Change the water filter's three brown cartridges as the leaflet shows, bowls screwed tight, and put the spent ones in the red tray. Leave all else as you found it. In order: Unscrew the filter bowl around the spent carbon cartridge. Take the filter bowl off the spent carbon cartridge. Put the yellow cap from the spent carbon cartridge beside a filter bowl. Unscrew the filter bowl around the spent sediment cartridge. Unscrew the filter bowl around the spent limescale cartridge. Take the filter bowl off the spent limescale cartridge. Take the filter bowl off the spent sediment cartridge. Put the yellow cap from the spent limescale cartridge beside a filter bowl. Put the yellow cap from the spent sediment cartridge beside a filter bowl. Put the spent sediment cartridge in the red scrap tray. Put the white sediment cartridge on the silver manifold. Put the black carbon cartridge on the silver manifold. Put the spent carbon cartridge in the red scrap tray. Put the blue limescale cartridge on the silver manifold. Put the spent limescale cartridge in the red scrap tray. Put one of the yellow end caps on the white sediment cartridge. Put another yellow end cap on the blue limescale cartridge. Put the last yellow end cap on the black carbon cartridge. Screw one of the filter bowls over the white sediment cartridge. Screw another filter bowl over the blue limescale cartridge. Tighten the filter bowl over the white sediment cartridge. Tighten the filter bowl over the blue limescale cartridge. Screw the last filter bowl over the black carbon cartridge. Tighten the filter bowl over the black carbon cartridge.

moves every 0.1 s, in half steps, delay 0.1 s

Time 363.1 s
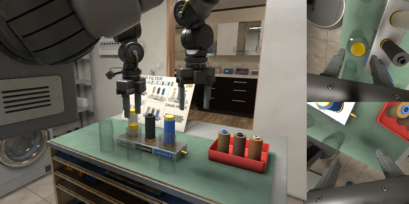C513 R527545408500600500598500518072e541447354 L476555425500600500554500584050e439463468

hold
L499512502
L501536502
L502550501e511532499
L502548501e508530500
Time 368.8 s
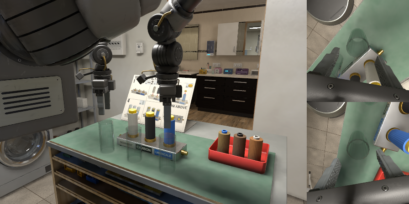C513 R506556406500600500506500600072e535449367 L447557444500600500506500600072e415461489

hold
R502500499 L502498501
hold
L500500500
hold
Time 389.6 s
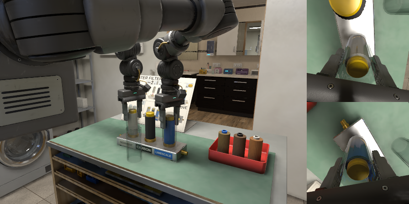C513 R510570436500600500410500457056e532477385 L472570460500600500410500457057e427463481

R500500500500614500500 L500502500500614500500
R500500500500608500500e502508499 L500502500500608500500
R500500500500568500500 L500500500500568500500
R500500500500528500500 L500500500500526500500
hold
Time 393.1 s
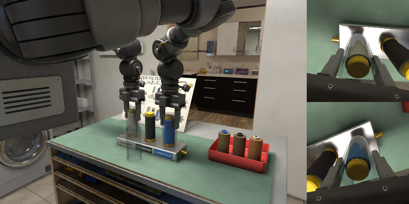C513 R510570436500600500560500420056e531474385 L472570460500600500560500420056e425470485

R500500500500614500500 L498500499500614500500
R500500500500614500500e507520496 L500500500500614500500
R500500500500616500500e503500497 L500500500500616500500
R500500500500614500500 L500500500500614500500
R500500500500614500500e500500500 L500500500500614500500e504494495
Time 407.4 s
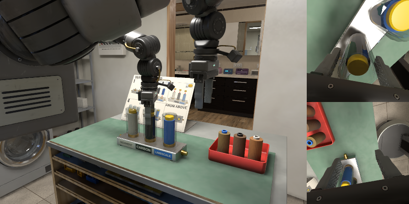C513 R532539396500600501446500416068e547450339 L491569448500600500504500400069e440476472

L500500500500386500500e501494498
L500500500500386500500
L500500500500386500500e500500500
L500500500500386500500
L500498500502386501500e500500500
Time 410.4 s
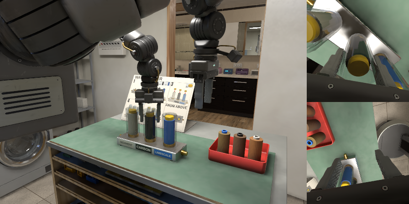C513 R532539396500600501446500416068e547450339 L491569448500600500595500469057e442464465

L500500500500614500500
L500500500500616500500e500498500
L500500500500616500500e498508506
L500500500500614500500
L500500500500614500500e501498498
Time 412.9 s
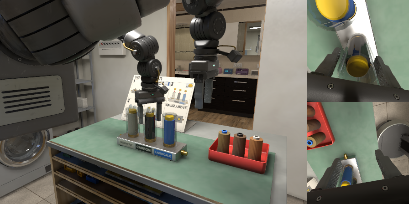C513 R532539396500600501446500416068e547450339 L491569448500600500421500438068e441469468

L500500500500386500500
L500500500500386500500
L500500500500386500500
L500500500500386500500
L500500500500384500500e499508502
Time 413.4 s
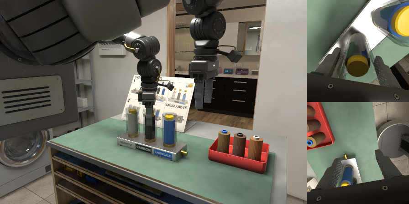C513 R532539396500600501446500416068e547450339 L491569448500600500513500401068e440477472

L498500499500384500500e500502500
L500498500500386500500e501494498
L498500499499386502500e500500500
L500500500499386502500e503500497
L500500500500384500500e500500500
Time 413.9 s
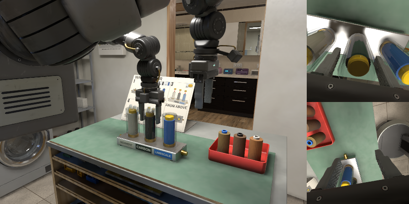C513 R532539396500600501446500416068e547450339 L491569448500600500593500462068e440477472

L500500500502386501500e500500500
L498500499500384500500e500500500
L500500500500386500500e500500500
L500498500500386500500e501494498
L500500500500386500500
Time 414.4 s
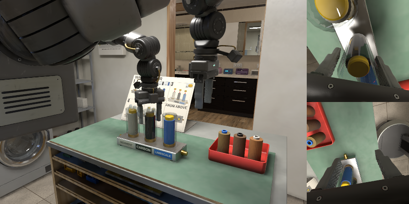C513 R532539396500600501446500416068e547450339 L491569448500600500579500561068e440476472

L500500500500386500500e500500500
L498500499500386500500e500502500
L500498500500384500500e501494498
L498500499500384500500
L500500500500392500479e499514504
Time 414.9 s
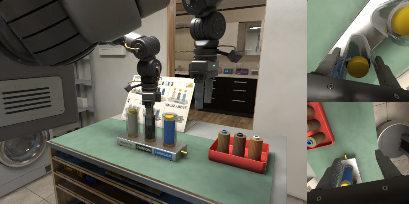C513 R532539396500600501446500416068e547450339 L491569448500600501487500599068e440477472

L500502500500434500500
L500500500500484500500
L500500500500544500500
L500500500500590500500
L500500500500612500500e502474492
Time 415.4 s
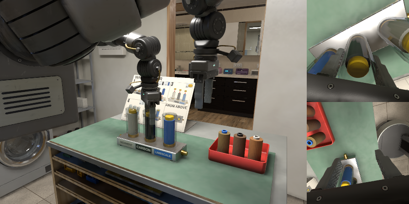C513 R532539396500600501446500416068e547450339 L491569448500600500490500600056e440477472

L500500500500614500500
L500500500500614500500e503468488
L500500500500614500500
L500500500500616500500
L500500500500616500500e505470483
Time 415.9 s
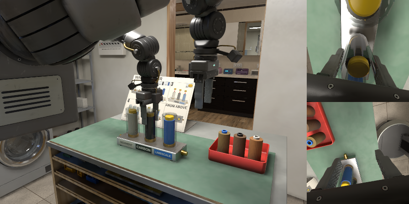C513 R532539396500600501446500416068e547450339 L491570448500600500581500559056e441470469

L500500500500616500500
L500500500500614500500
L500500500500616500500e503484490
L500500500500614500500e504496495
L500500500500616500500e503500497
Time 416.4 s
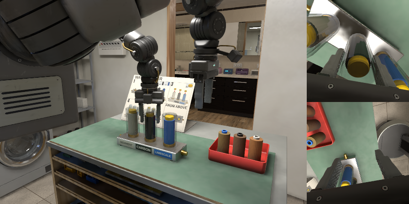C513 R532539396500600501446500416068e547450339 L491570448500600500591500460056e442465465

L498500499500614500500e500500500
L498500499500614500500e499504502
L500500500500616500500e500500500
L500500500500616500500e500500500
L500500500500616500500e500500500
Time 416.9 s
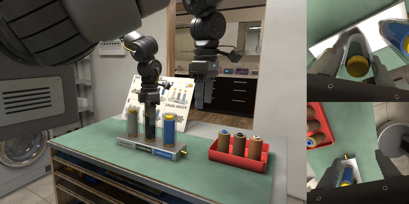C513 R532539396500600501446500416068e547450339 L491570448500600500512500401056e442465465

L500500500500616500500e500500500
L500500500500616500500e499502502
L500500500500614500500e500500500
L500500500500616500500e500500500
L500500500500616500500e500500500
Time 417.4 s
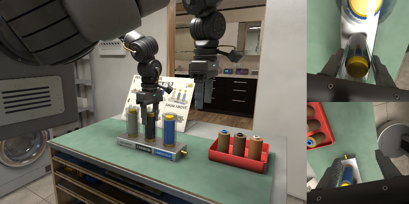C513 R532539396500600501446500416068e547450339 L491570448500600500420500440056e442465465

L500500500500614500500e498498501
L500500500500614500500e498498501
L500500500500608500500
L500500500500568500500
L500500500500526500500
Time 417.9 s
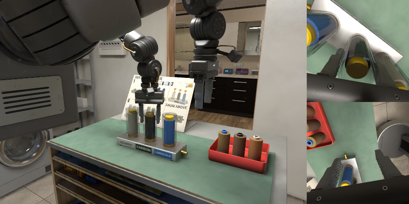C513 R532539396500600501446500416068e547450339 L491570448500600500404500527056e442464464

hold
hold
L500500500500498500512
L500500500500490500500
L500500500500452500500
L500500500500410500500
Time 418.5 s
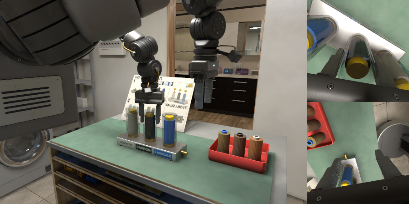C513 R532539396500600501446500416068e547450339 L491570448500600500403500522064e442465465

L498500501500390500500
L498500501500384500500
L500500500500386500500
L500500500500386500500
L500500500500384500500
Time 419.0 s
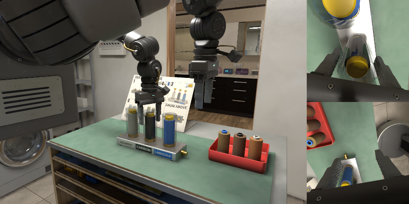C513 R532539396500600501446500416068e547450339 L491570448500600500428500431068e441473470

L500500500500386500500
L500500500500386500500
L500500500502386501500e499508502
L498500499502386501500
L499498498500384500500e501494498
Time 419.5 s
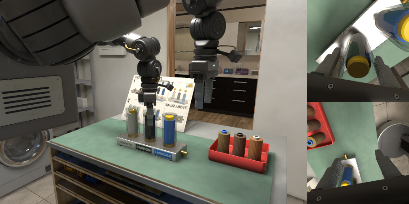C513 R532539396500600500446500416068e547450339 L491570449500600500523500403068e440478472

L500500500500384500500e500498500
L500500500500386500500e500498500
L500502500500386500500e499506502
L500500500500384500500e500500500
L500498500500386500500e501494498
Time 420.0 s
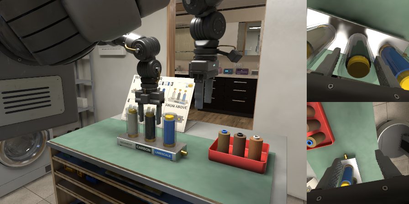C513 R532539396500600501446500416068e547450339 L491570448500600500596500472068e440478472

L498498499500394500479e501494498
L498500499500432500500
L500500500500482500500
L500500500500544500500
L498500499500590500500
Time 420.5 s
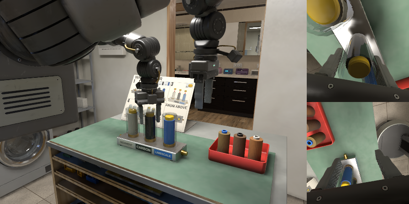C513 R532539396500600501446500416068e547450339 L491570448500600500596500527057e440477471

L500500500500610500500
L500500500500616500500e506470485
L500500500500614500500
L500500500500616500500
L500500500500614500500
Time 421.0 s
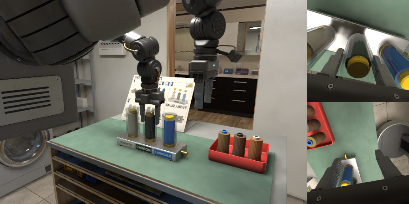C513 R532539396500600501446500416068e547450339 L491570448500600500575500434057e441470468

L500500500500616500500e506466479
L500500500500614500500e504480486
L500500500500616500500e502492494
L500500500500614500500e500500500
L500500500500614500500e500500500
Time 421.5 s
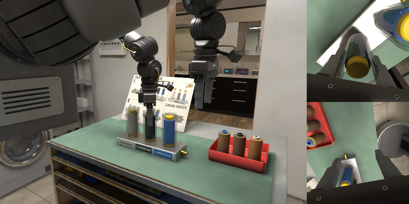C513 R532539396500600500446500416068e547450339 L491570448500600500480500402057e442466465

L500500500500606500500e501498498
L500500500500596500500e500500500
L500500500500582500500
L500500500500570500500e501498498
L500500500500558500500e499502502
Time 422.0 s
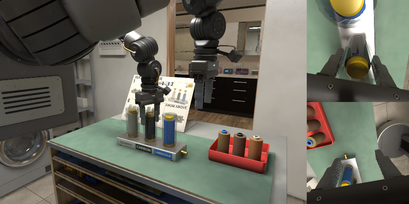C513 R532539396500600501446500416068e547450339 L491570448500600500414500449056e442465465

L500500500500546500500e498508506
L500500500500532500500
hold
hold
L498500501500506500511
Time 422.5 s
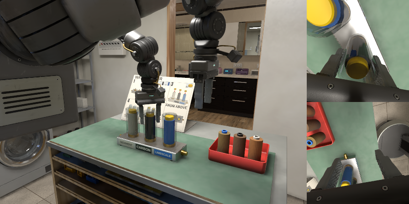C513 R532539396500600501446500416068e547450339 L491570448500600500404500472057e442466466

hold
hold
L500500500
L500496500
L500476500500506500500
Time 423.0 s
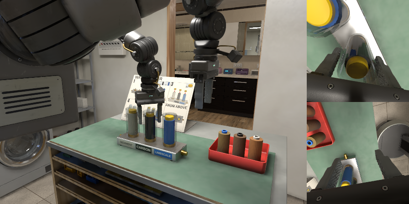C513 R532539396500600501446500416068e547450339 L491570448500600500403500474068e442466466

L500452500500512500500
L500422500500518500500
L497402497500524500532
L491392494500526500500
L480396488500526500500
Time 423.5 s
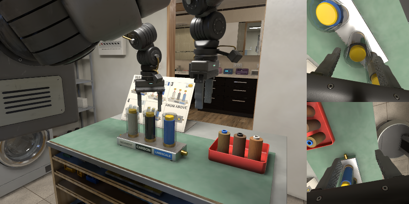C513 R532539396500600500446500416068e547450339 L491553448500600500401500489068e436450464

L461410477499526502500
L443426468499526502500
L441454465499522502500
L448478469500516500500
L470496481
